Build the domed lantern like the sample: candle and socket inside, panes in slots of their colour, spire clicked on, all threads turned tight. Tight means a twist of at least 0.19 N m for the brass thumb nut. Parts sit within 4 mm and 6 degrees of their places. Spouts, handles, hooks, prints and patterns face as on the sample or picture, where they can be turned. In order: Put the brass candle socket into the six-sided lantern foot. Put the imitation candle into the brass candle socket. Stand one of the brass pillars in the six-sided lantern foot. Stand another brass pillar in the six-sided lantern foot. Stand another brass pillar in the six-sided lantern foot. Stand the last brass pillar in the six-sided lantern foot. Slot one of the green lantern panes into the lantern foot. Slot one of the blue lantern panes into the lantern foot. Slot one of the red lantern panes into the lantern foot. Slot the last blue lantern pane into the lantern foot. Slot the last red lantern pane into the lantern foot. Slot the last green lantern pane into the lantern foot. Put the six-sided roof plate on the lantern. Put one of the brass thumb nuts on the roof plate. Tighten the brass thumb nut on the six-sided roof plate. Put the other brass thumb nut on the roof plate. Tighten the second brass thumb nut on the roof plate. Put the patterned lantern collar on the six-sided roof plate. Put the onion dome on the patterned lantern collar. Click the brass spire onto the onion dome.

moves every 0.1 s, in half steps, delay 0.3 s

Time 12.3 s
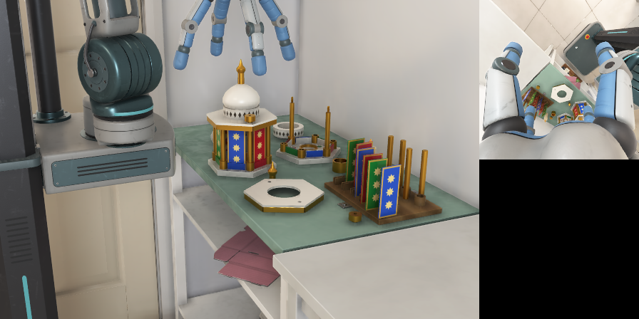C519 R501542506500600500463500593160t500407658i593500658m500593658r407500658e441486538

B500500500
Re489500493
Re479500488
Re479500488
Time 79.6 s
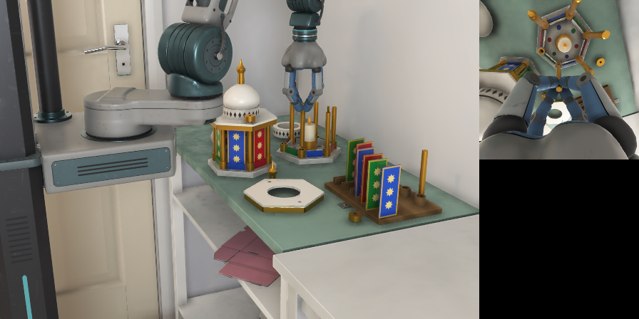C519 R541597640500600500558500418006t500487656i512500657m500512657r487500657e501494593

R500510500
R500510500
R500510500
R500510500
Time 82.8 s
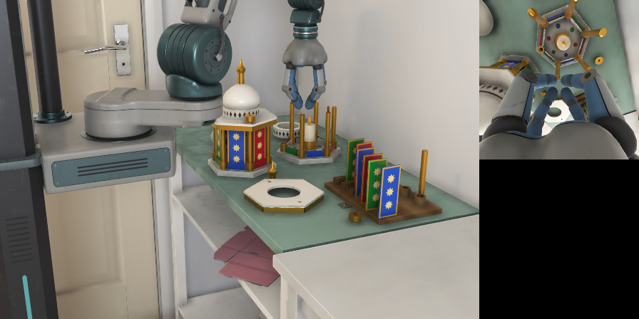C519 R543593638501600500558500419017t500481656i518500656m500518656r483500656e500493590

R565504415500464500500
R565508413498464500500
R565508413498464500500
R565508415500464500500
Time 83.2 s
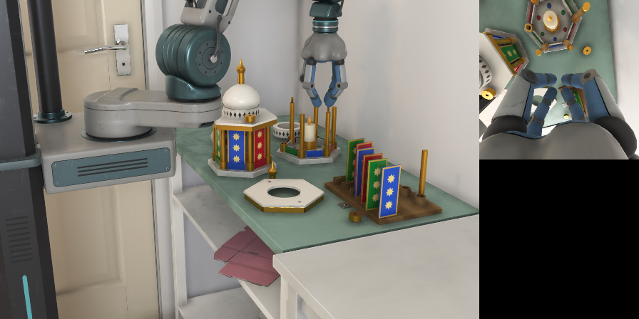C519 R554590624500600501572500430020t500480657i519500657m500519657r481500657e503493582

R567508417500464498500
R567508415500464498500
R565506415500462500500
R565502415500462500500
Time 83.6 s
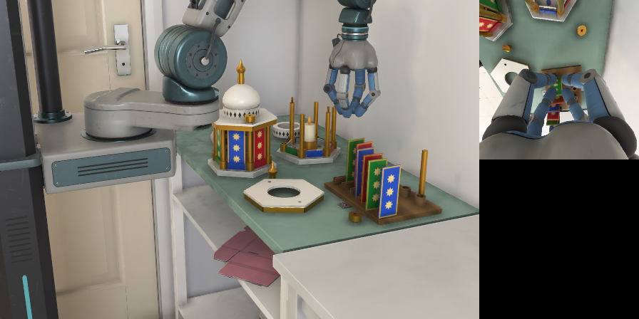C519 R568591605500600500588500452020t500480657i519500657m500520657r481500658e510496575

R565498417500464500500e537532463
R565496419500466500500e537536463
R560498423500470498500
R551502436498480498500
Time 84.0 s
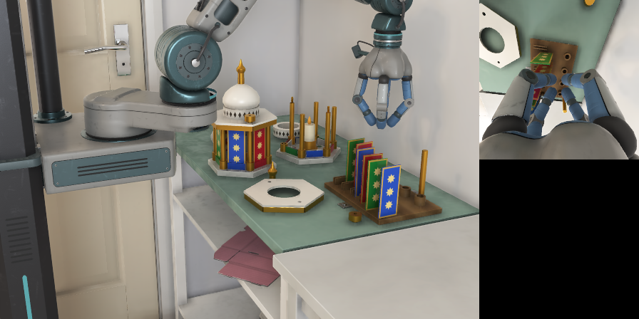C519 R582592587500600500597500477020t500480657i519500657m500520657r481500658e517501568

R538504453498488500500
R525508470
R516512481500498498500
R507512491
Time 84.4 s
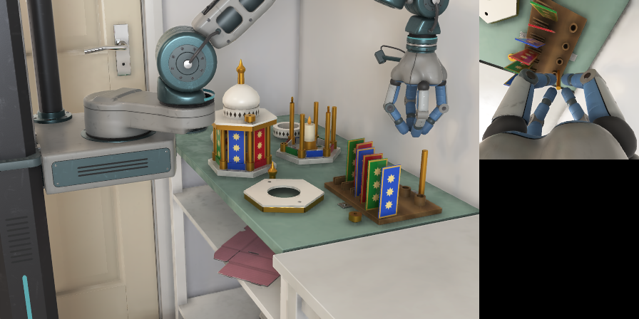C519 R594592571500600500600500498020t500480657i520500657m500520657r481500658e525508561

R502510496
R500508500
hold
hold
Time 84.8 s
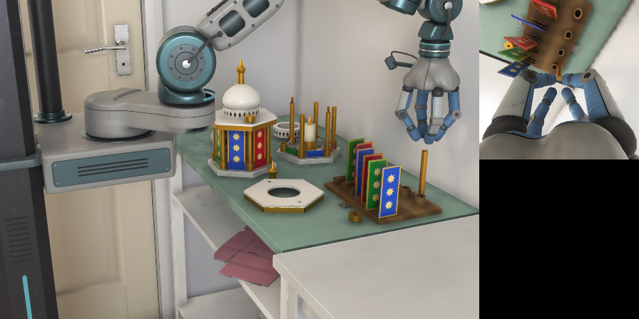C519 R598594566500600500600500501020t500480657i520500657m500520657r481500658e528511559

R500500500
hold
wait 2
R500510500
R498520498
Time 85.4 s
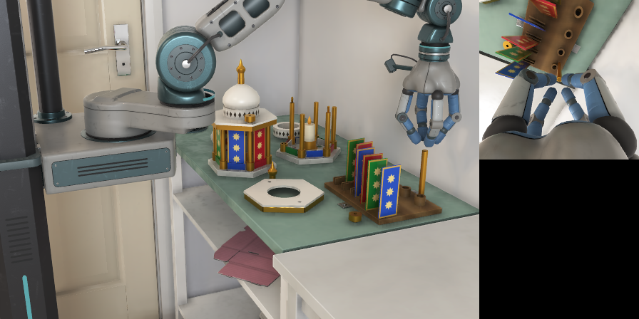C519 R598595566500600500600500501020t500480657i520500657m500520657r481500658e529511559

R498530498
R500532500
R500528500
R500518500
R500510500
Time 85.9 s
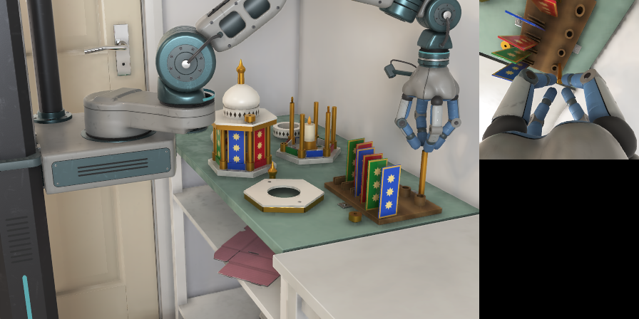C519 R598599566500600500600500501020t500480657i520500657m500520657r481500658e529512559

R500506500
hold
hold
hold
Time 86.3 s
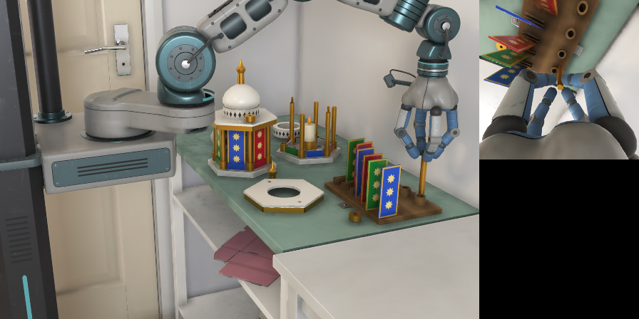C519 R598603566500600500600500501020t500480657i520500657m500520657r481500658e530514559

Rt500504500i496500500m500495500r505500500
hold
Rt500505500i495500500m500495500r505500500
Rt500505500i495500500m500495500r505500500
Rt500505500i495500500m500495500r505500500
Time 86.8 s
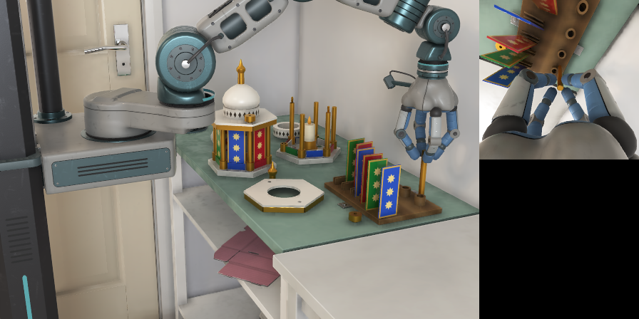C519 R598604566500600500600500501019t500481657i519500657m500519657r481500658e530514559

Rt500501500i500500499m500499500r503500500
Rt500505497i490500495m500490495r510500495
Rt500511493i481500489m500481488r519500488
Rt500512493i481500489
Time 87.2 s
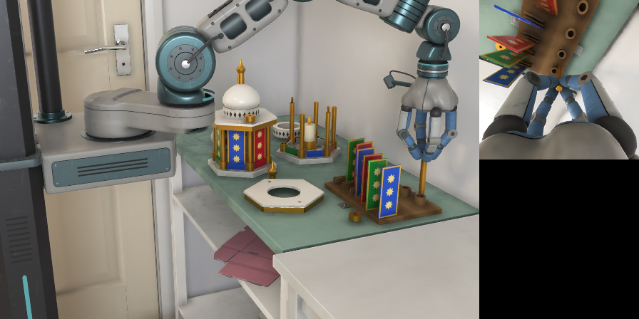C519 R598604566500600500600500501009t500486658i515500658m500515658r486500658e530514559

Rt500511494i482500490r517500489
Rt500510494m500483490
hold
hold
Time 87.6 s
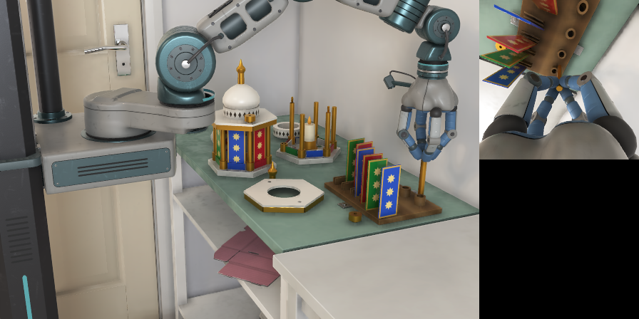C519 R598604566500600500600500501006t500487657i514500657m500513657r488500657e530514559

R500490500
R500478500
R500458500
R498438502
R491422509t500511494i480500488m500480488r519500488
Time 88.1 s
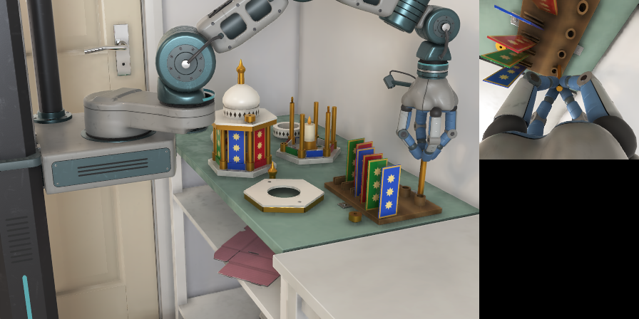C519 R598603566500600500600500501007t500487656i514500657m500513657r488500657e530514559

R482416523500502500500t500513493i478500487m500478487r521500487
R468422544500506500500t500515492i476500485m500476485r523500485
R455432563500512502500e460464519
R446446574500516502500t500514492
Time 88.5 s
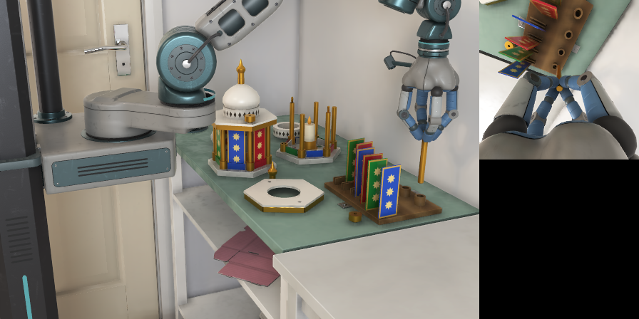C519 R597591566500600500600500501006t500487656i514500657m500513657r488500657e527509560

R440458575500518502500m500476484
R434468577500518500500
R430472577500518500500
R422476570500518502500
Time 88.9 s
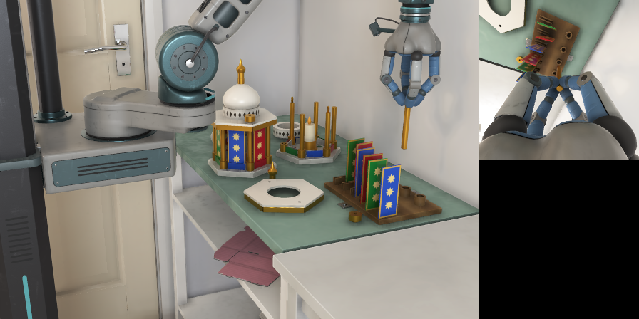C519 R589576578500600500600500493006t500488656i513500657m500513657r488500657e518501563

R416480565500518502500
R411486561500518502500
R409490555500518500500
R409494555502518500500
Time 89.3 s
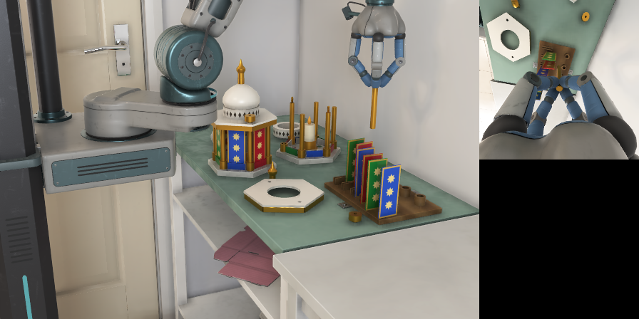C519 R574570594501600500598499479006t500488656i513500657m500513657r488500657e507493568

R411496559502518502500
R418498568500518502500
R427500578500518502500e483496517
R441502587500518502500e498502530
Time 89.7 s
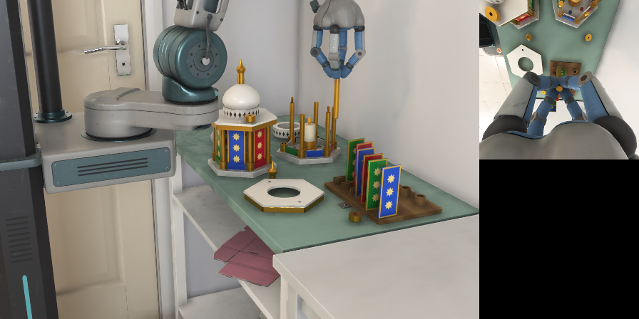C519 R554568607501600500594499466006t500488656i513500657m500513657r488500657e494488569

R452504592500518502500
R464508601500518502500
R471516604502516500500
R480530595502514500500
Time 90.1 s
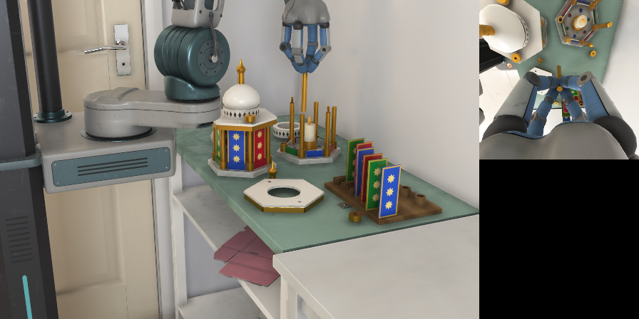C519 R539568623501600500589499454006t500488656i513500657m500513657r488500657e489487573

R483544581500512500500
R489554555500508500500
R493556532
R497544512
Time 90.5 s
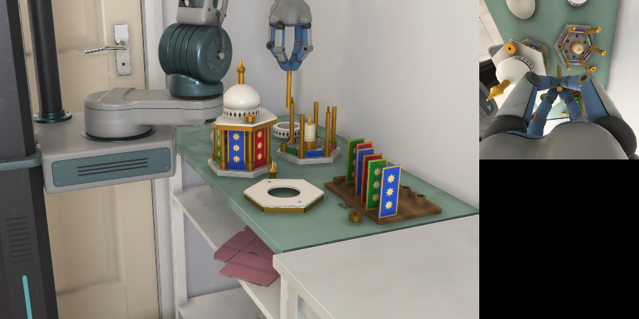C519 R532572644500600500583500444006t500488656i513500657m500513657r488500657e492489587

R500532502
R500520500
R500512498
R500506498
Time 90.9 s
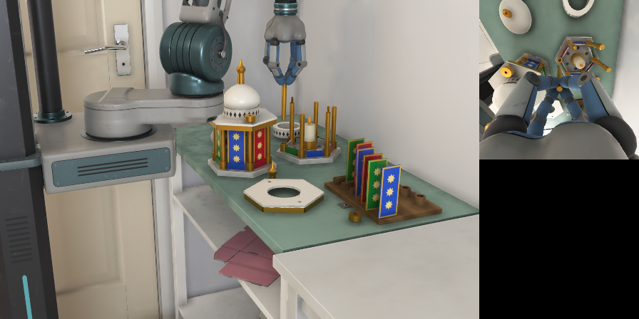C519 R530583652500600499580500441006t500488656i513500657m500513657r488500657e495491596

R500504500
R500502500
hold
hold
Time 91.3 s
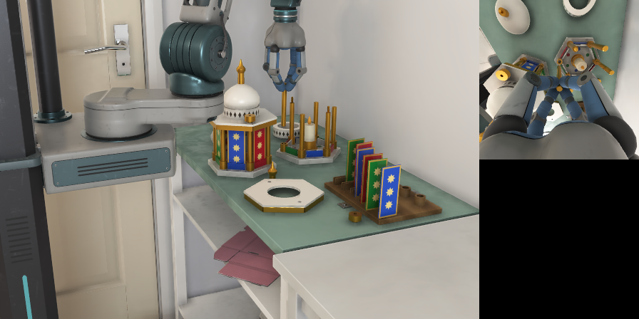C519 R530586652500600500581500441006t500488656i513500657m500513657r488500657e495492596

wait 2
R500502500i475500484m501476484
R500506500m501476484
R502510500m501476484
R502510502m501476484
